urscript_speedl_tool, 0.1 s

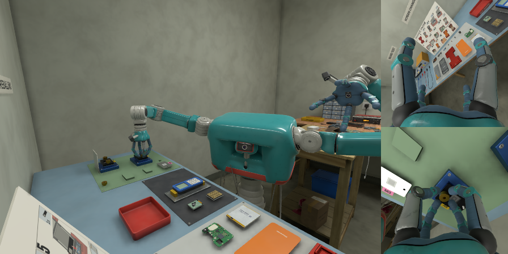R -253 319 908, 0 100 1, -52 0 86, 27, tips 0 -20 123, 19 0 122, 0 20 123, -20 0 123. L 433 60 540, -71 38 -59, -61 9 79, 126, tips 0 73 123, 73 0 123, 0 -73 123, -73 0 123. Base. Camera 370, 0 20 98, 100 2 0

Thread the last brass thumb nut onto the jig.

speedl(in_tool([0.000, 0.000, 0.000, 0.00, 0.00, 0.00]), a=5) # right
rq_move(188) # right
set_thumb([0.000, 0.000, 0.000]) # right
set_index([0.000, 0.000, 0.000]) # right
set_middle([0.000, 0.000, 0.000]) # right
set_ring([0.012, 0.000, -0.001]) # right
speedl(in_tool([0.000, 0.000, 0.000, 0.00, 0.00, 0.00]), a=5) # left
rq_move(0) # left
set_thumb([0.000, 0.000, 0.000]) # left
set_index([0.000, 0.000, 0.000]) # left
set_middle([0.000, 0.000, 0.000]) # left
set_ring([0.000, 0.000, 0.000]) # left
set_base([0.000, 0.000, 0.00])
